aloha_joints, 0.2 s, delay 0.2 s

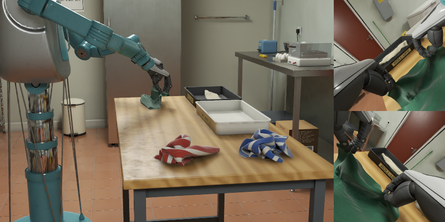R joints 64 24 -90 77 29 -49 69, 562 -85 65, 4 7 -100, 99 14 5, 0, tips 15 45 122, 23 56 125, 4 55 124. L joints 35 13 -39 85 15 -64 33, 553 77 96, 5 -14 -99, -99 14 -7, 0, tips 16 -45 123, 21 -55 126, 4 -51 123. Torso joints 459. Base. Camera 305 -2220 437, 13 97 -21, 99 -13 -1
[0.604, 0.224, -0.676, 1.481, 0.264, -1.113, 0.573, 0.00, 0.016, -0.045, 0.123, 0.021, -0.055, 0.126, 0.004, -0.051, 0.123, 1.115, 0.412, -1.575, 1.351, 0.513, -0.859, 1.208, 0.00, 0.015, 0.045, 0.122, 0.023, 0.056, 0.125, 0.004, 0.055, 0.124, 0.459, 0.000, 0.000, 0.000]

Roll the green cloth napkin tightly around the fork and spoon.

[0.554, 0.248, -0.679, 1.587, 0.230, -1.157, 0.602, 0.00, 0.018, -0.065, 0.113, 0.020, -0.035, 0.117, 0.004, -0.047, 0.121, 1.089, 0.481, -1.556, 1.499, 0.448, -0.907, 1.274, 0.00, 0.018, 0.065, 0.113, 0.020, 0.040, 0.118, 0.005, 0.050, 0.121, 0.459, 0.000, 0.000, 0.000]
